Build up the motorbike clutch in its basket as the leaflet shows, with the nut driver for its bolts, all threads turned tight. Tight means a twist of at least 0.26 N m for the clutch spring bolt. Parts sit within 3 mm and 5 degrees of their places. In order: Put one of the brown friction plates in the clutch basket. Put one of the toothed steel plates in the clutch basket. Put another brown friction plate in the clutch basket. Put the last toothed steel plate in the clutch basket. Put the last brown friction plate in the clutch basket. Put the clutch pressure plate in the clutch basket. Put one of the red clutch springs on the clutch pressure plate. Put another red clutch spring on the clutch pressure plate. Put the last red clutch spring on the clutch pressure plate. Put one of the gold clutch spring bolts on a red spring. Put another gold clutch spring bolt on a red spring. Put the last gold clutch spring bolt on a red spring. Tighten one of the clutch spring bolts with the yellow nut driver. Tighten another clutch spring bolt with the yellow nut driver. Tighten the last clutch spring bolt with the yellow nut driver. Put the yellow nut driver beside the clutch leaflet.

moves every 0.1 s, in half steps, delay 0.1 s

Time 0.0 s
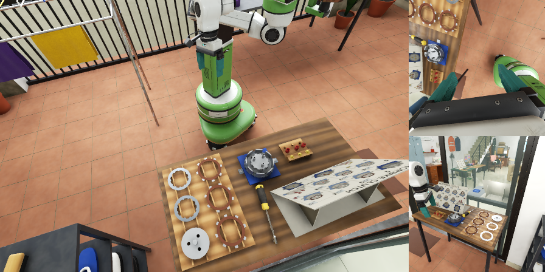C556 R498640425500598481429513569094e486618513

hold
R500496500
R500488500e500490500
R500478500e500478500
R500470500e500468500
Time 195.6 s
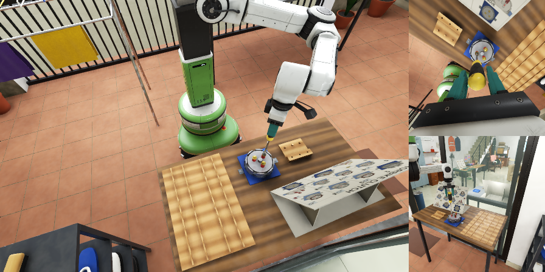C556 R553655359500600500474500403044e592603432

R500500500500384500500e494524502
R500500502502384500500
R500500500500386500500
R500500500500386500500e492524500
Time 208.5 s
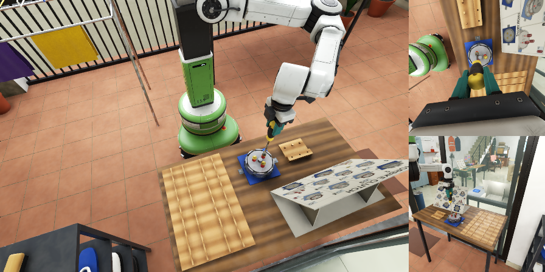C556 R553656359501600501526500403031e594593430

R500500500500540500500
R500500500500530500500
R500500500500522500500
R500500500500516500500
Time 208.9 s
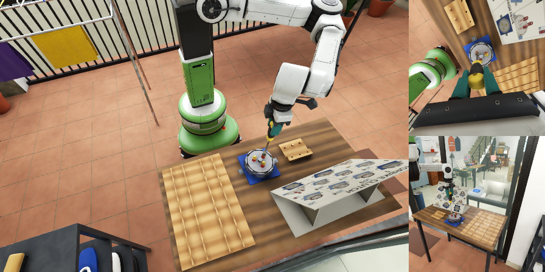C556 R553656359501600500502500400031e594593430

R500500500500516500500
R500500500500516500500e500506502
R500500500500516500500e498516502
R500500500500516500500
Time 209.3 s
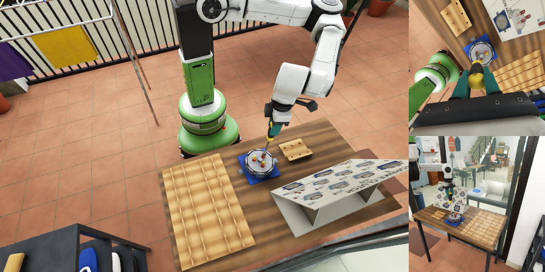C556 R553656359501600500493500400031e594593430

R500500500500516500500
R500500500500500500500
hold
hold
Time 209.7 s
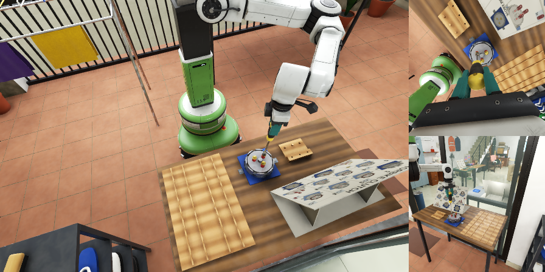C556 R553656359501600500488500401031e594595431

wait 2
R500498500
R500492500
R500484500
R500476500
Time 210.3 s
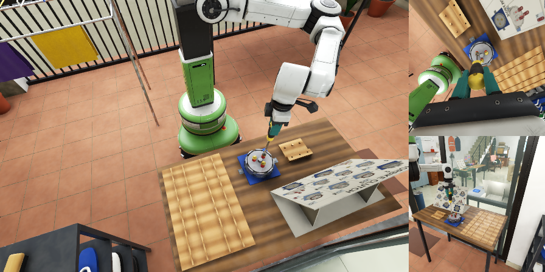C556 R553654359500600500488500401031e594594431

R498476500500492500500e500504500
R498484496500456500500
R498492492500414500500
R499496488500394500500
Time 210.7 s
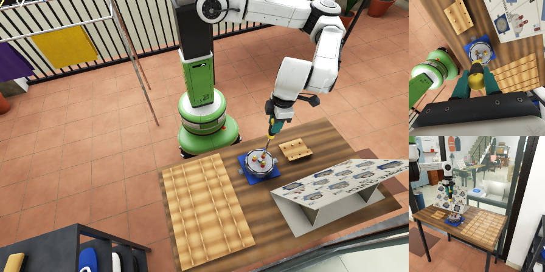C556 R553651358500600500520500402032e594596430

R497498486500390500500e495516486
R497500486500390500500e495514486
R497500484500390500500e493518484
R495500482500390500500e493520484
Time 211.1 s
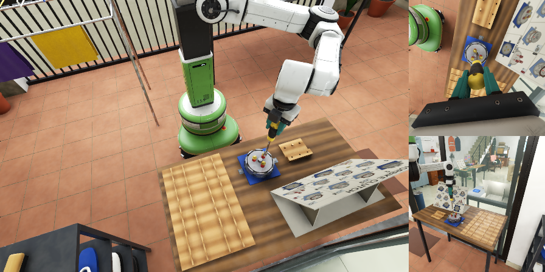C556 R553651355500600501579500438032e593599428

R495498482500390500500e491522482
R495500482500390500500e491522482
R495500484500390500500e495506484
R495502484500390500500e497506488
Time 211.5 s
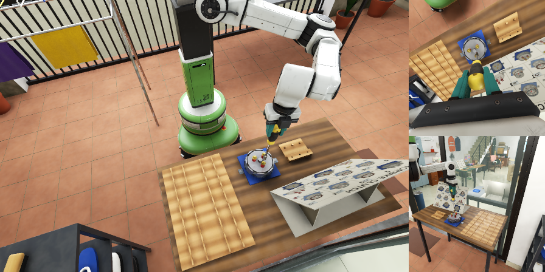C556 R551651351500600501597500524032e591603423

R497504486498388500500e498496490
R497506488500388500500e500490490
R496502490500398500500e498496490
R496500494500434500500
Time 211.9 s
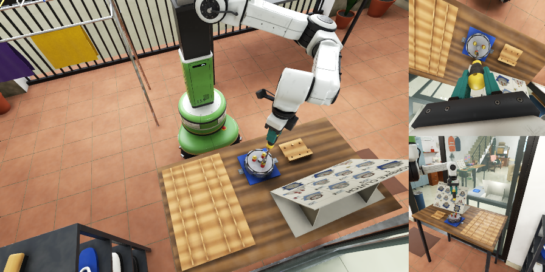C556 R551652348500600500551500586031e590603420

hold
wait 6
R500500502
hold
hold
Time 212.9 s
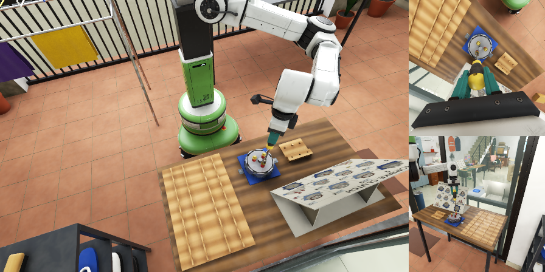C556 R551652348500600500541500591031e590604420

R500500502
R500504502
R498506502
R498506500
R500506500
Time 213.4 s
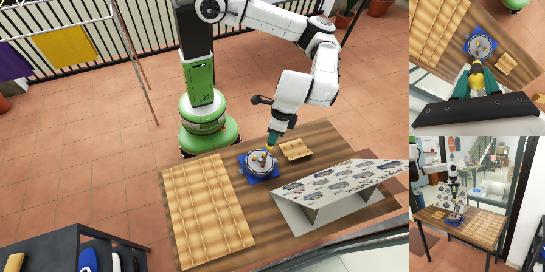C556 R550654348500600500541500591031e590604421

R500506500
R500504500
hold
hold
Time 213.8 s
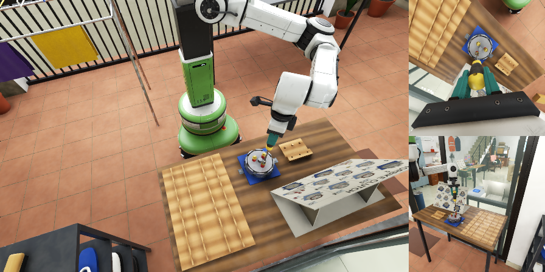C556 R550655348500600500541500591031e590605421

R500500502500548498500
R500500502500596498500e504478496
R502500502500616500500
R502500500500618500500e506476500
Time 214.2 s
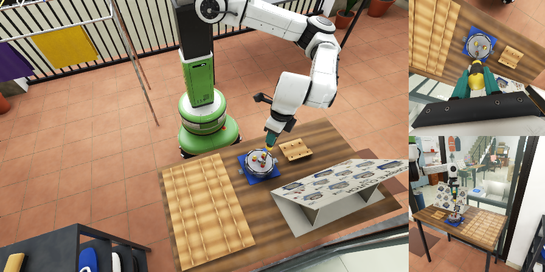C556 R551655349500600500577500564031e591602421

R502500500500620498500
R502500500500620498500e504474496
R502500500500618498500
R502500500500618498500
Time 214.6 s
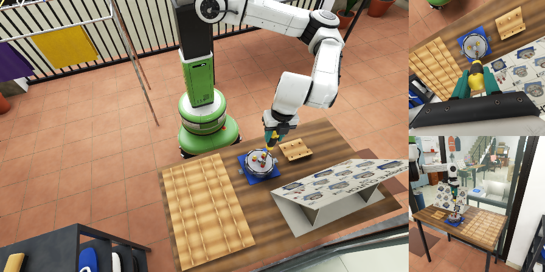C556 R551655349499600500598501483031e591597421

R500500500500620498500e502478494
R502500498500620498500
R502500498500618500500e502480496
R500500498500618500500
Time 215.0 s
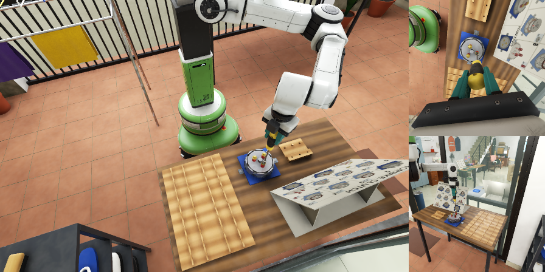C556 R551655348500600500550500414031e592593420

R500500500498620498500
R498500500500620498500e500504500
R500500498500620500500
R500500498500618500500
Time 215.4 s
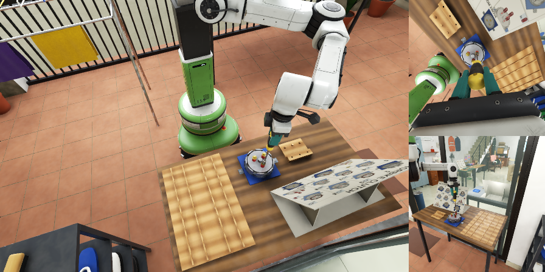C556 R551655348500600500466500406031e592593420

R500500500500618500500
R498500500500620500500e500504500
R498500500500620500500
R498500500500612500500
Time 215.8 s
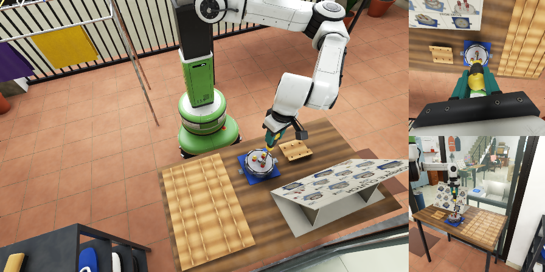C556 R551655348500600500406500465031e592593419

R498500500500570500500
R500500500500526500500
hold
R500500502500500500500
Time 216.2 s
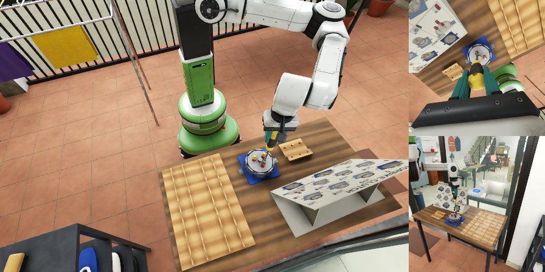C556 R551655348500600500400500507031e592592419

hold
R500500500500500500513
R500500500
hold
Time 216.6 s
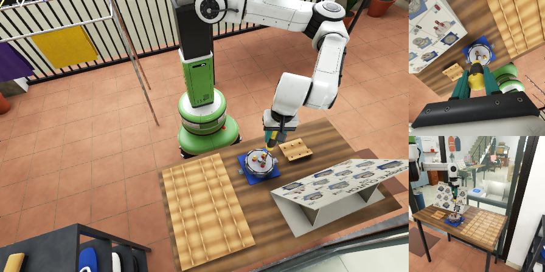C556 R551655348500600500400500507031e592592419

hold
hold
hold
R500500500500474500500
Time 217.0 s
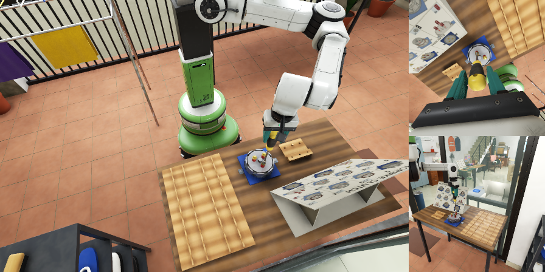C556 R551655348500600500400500507044e592592419

R500500500500430500500e500506502
R500498500500398500500
R500498502500386500500
R500498502500384500500e498514502
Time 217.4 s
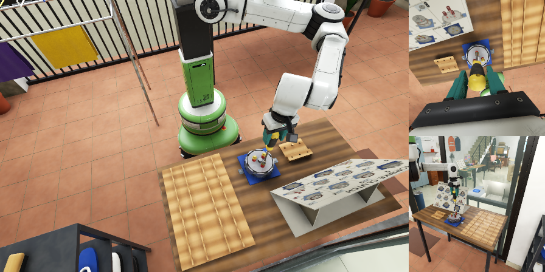C556 R551655348500600500411500455044e592595420

R500498502500384500500
R500498500500384500500
R500500500500384500500e496518500
R500500500500386500500
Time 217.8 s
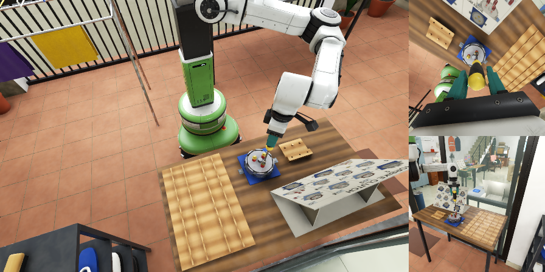C556 R551655348500600500475500403044e591599420

R500498502500386500500e496516500
R500498502500384500500
R498500500502384500500
R500500500502384500500e494520498
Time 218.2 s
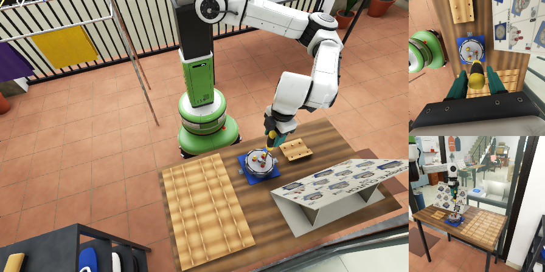C556 R551655348500600500556500417044e590603421

R500500500500384500500
R500500500500384500500
R500500500500386500500e492526500
R500500500500386500500
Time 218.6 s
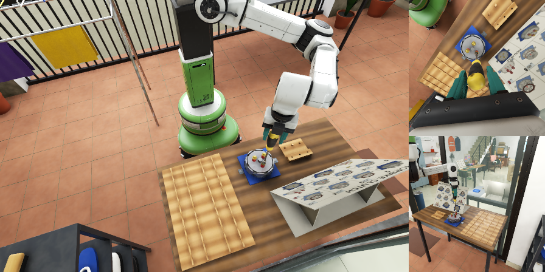C556 R551655348500600500599500487044e589609421

R500498500500384500500
R498500500500386500500e496512500
R498500500500388500500e502492498
R500498502500390500500e500498500
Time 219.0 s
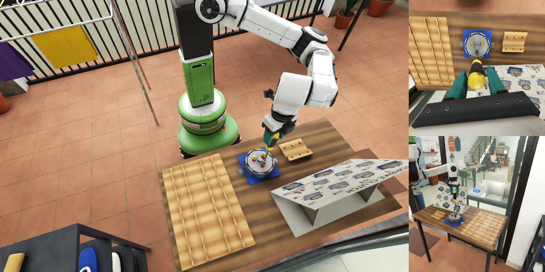C556 R551655348500600500576500565044e588611421

R500498500500390500500e502492498
R500500500500390500500e500498498
R500500500500390500500e500500500
R498500500500388500500e502496500
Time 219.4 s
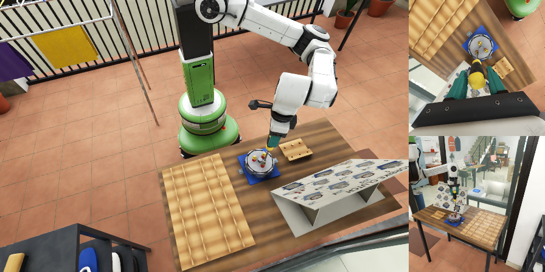C556 R551655348501600500516500599044e588611420

R500498500500386500500
R500500502500400500500e494518502
R500500500500442500500
R500498500500480500500
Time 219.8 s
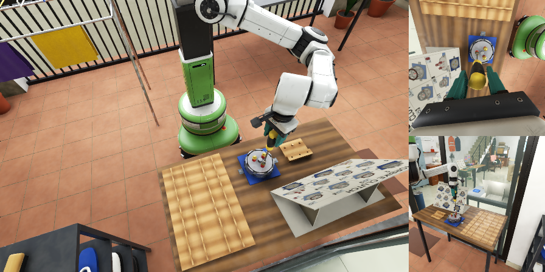C556 R551655348500600500437500577044e587613420

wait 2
R500500502500500500460
R500500500500500500460
R500500500500500500460
hold
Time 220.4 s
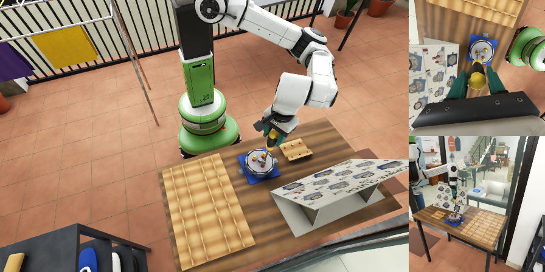C556 R551655348500600500434500575044e587613420

hold
R500500500500500500463
hold
hold
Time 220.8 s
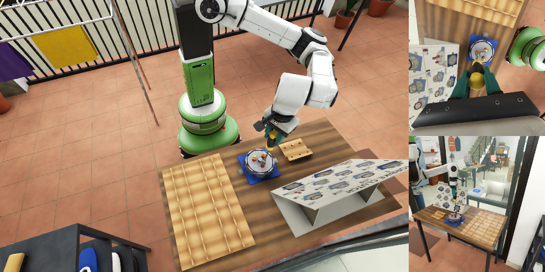C556 R551655348500600500434500575033e587613420

R498498500500514500500e508480500
R498500500500556500500e516454499
R500500502500596500500
R500500502500612500500e512464503
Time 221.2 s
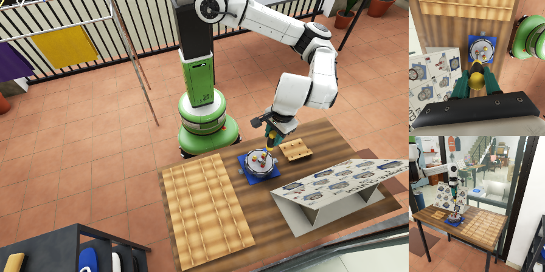C556 R551655348500600500466500594033e589607420

R500500502500614500500
R500500500500616500500
R500500500500616500500e504476496
R500500500500614500500
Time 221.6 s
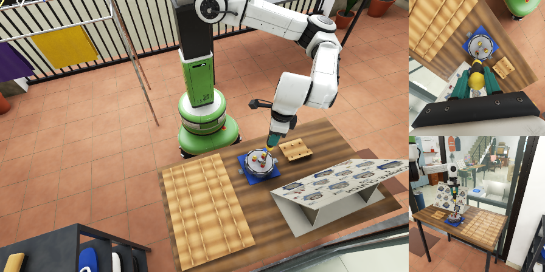C556 R551655348500600500547500588033e591601421

R500500500500614498500
R500500502500616498500e504478498
R500500500500616498500
R500500500500614500500e504478498
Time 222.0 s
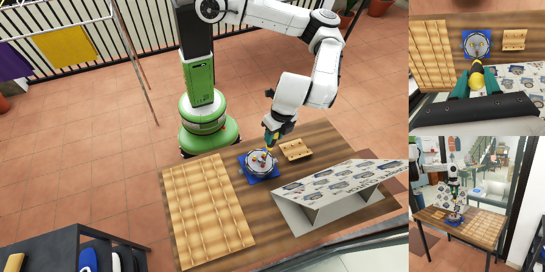C556 R551655348500600500594500533033e591598420

R500500500500614498500
R500500500500616498500
R500500500500616498500
R502500500500614500500
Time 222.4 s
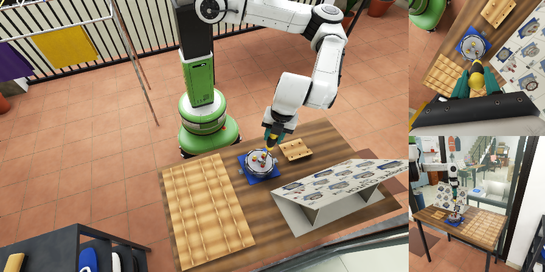C556 R551655348500600500582500443033e592594420

R502500500500614500500
R500500500500616500500
R500500500498616498500
R500500500498616500500
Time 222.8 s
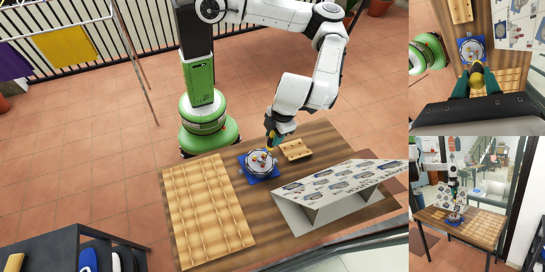C556 R551655348500600500522500403033e592593420

R500500500500614500500
R500500500500614500500e498506498
R500500500498616500500
R500500500498616500500e498514502
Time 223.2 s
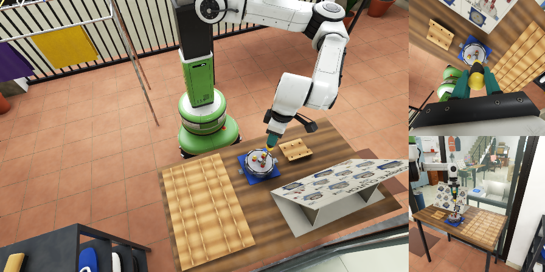C556 R551655348500600500434500425033e592593420

R500500500500614500500
R500500500500614500500
R500500500500602500500e502482498
R500500500500560500500
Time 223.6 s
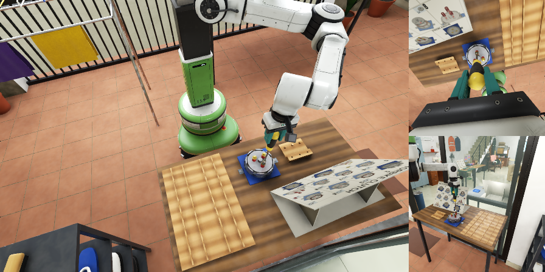C556 R551655348500600500400500496033e592592420

R500500500500520500500
hold
hold
R498500500500500500511
hold
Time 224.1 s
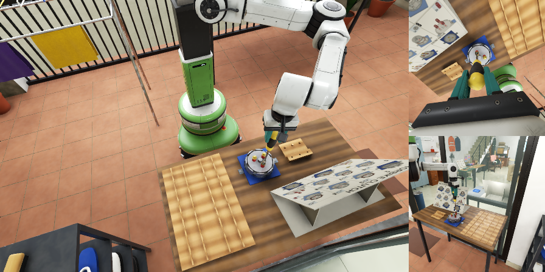C556 R551655348500600500400500505033e592592419

hold
R500500500
hold
hold
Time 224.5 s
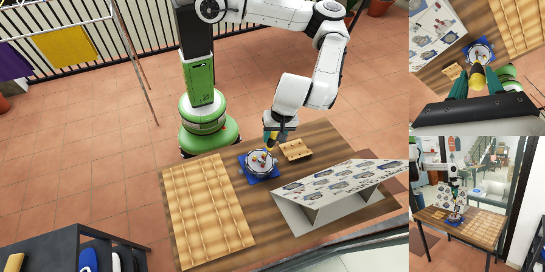C556 R551655348500600500400500505044e592592419

R500500500500486500500
R500500500500444500500
R500498500500404500500
R498498502500388500500e498516502
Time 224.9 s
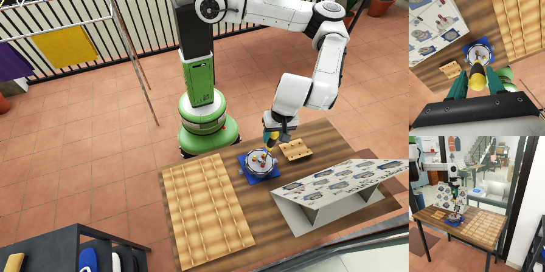C556 R551655348500600500402500478044e592594420

R498498502500384500500
R500500500500384500500e498514502
R500500500500384500500
R500500500500384498500
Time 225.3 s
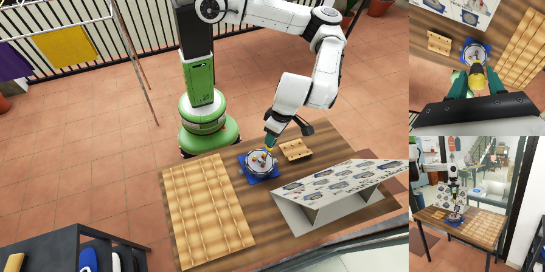C556 R551655348499600500452500412044e591597420

R500500500500384498500e496520500
R500500500500386500500
R500498500500386500500e496518500
R498500500500384500500
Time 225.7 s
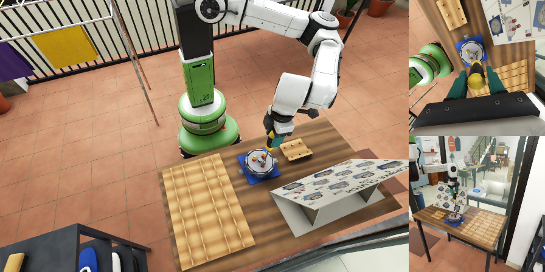C556 R551655348500600500533500406044e590602421

R498500500500384500500e494522500
R500500500500384500500
R500498502500384500500e494522502
R500498500500384500500
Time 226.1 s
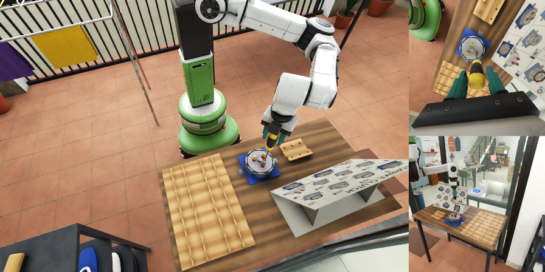C556 R551655348500600500588500453044e589606421

R500500500500386500500
R500500500500386500500e490528498
R498500500500386500500e496510498
R500500500500386500500e502496500
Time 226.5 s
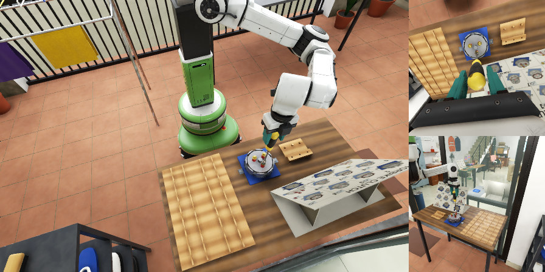C556 R551655348500600500590500545044e587612420

R500500500500388500500
R500498502500390500500e500498500
R498498500500390500500e502494500
R500500500500390500500
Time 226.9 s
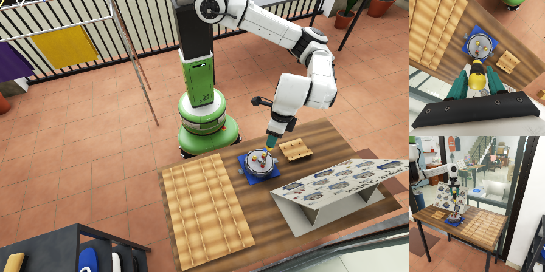C556 R551655348500600500529500596044e588611420

R500500500500390502500e500502502
R500500500500388500500e504494502
R500498502500390500500
R498500500500428500500
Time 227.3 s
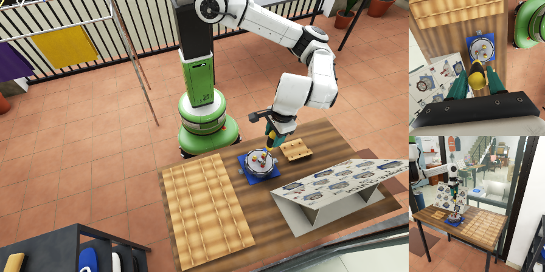C556 R551655348500600500450500587044e587613420

R500500500500472500500
hold
hold
R500498500500500500460
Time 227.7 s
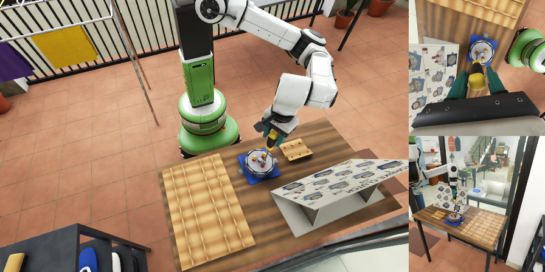C556 R551655348500600500432500573044e586614420

R500498500500500500460
R500500500500500500460
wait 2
R500498502500500500460
hold
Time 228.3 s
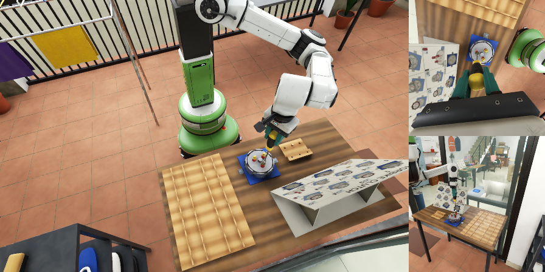C556 R551655348500600500432500573030e586614420

hold
R498498500500506500500e506486500
R498498500500542500500e516454499
R500498500500586500500e518446499
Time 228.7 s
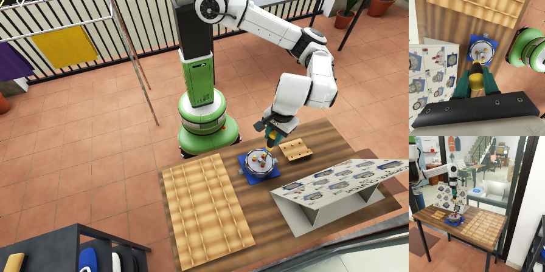C556 R551655348500600500441500581029e588610421

R500498500500610500500
R500498500500614498500e508472498
R500498500500614498500
R500498500500616500500e506474498
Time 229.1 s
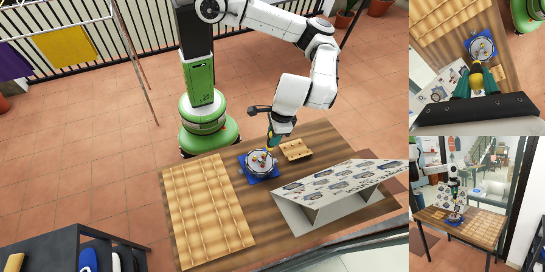C556 R551655348500600500519500598029e590604420

R500498500500616500500
R500498500500616500500e506474498
R500498500500616500500
R500498500498614500500e506476502
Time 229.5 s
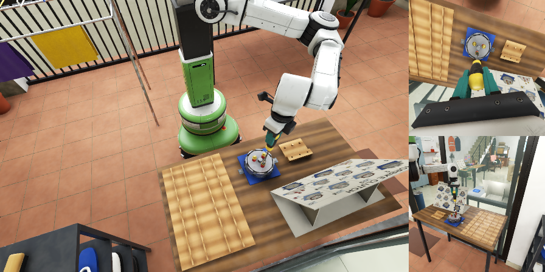C556 R551655348500600501581500559029e591600420

R500498500498614500500
R498498500498616500500
R498498500498616500500e502482498
R500498500498616500500
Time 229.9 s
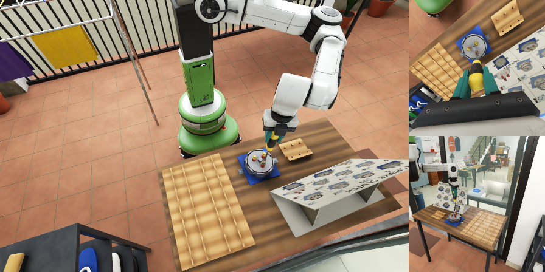C556 R551655348500600500595500469029e592595420

R500498500498616500500
R500498500500616500500
R500498500500614500500
R500500500500614500500
